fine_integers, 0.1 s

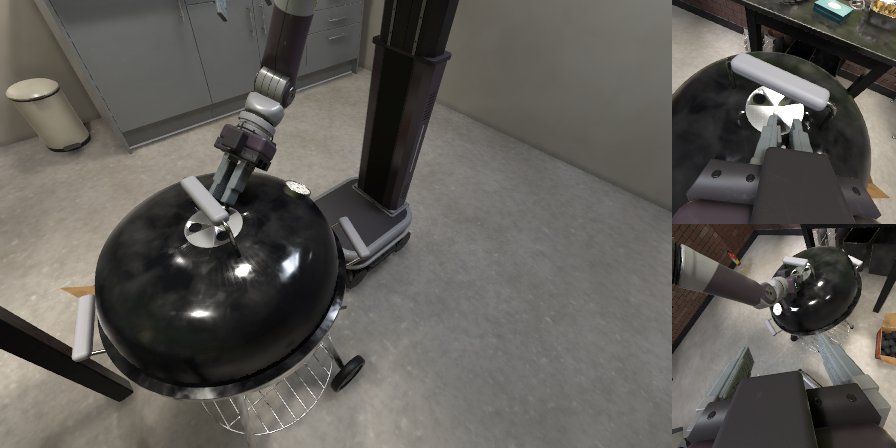R 372 -81 1059, 35 71 -61, 71 -63 -32, 94. L 619 185 848, 77 26 -58, 31 -95 -1, 20. Camera 753 616 1240, -47 -47 -75, -74 67 4
37157,-8142,105860,-22299,-8119,-8499,9400,61869,18538,84847,-26323,-4184,-13524,2032

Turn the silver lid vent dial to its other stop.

37272,-8393,105822,-22297,-8086,-8498,9400,59604,18433,86046,-26409,-3977,-13679,4360
